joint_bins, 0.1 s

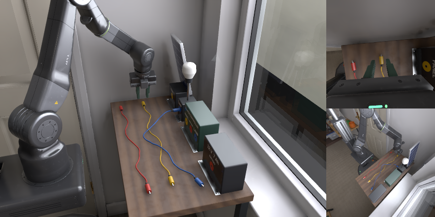R joints -39 37 89 16 44 -58, 468 304 856, 1 25 -97, 100 -6 0, 31. Torso joints 391. Camera 233 -812 1464, 24 82 -51, 96 -29 -1

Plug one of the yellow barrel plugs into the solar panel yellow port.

129 132 129 130 124 125 71 128
